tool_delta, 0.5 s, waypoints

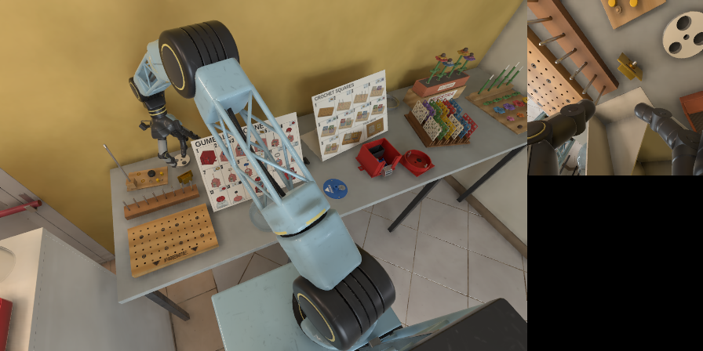R -336 760 670, 18 95 -27, 27 22 94, 50, tips 0 -38 176, 30 122 159, 0 36 178, -30 122 159. Base. Camera 920, 0 80 60, 100 0 0

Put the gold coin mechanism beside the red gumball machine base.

R522520562502491570501t500500500i500503498m500500500r500504496 B500500500
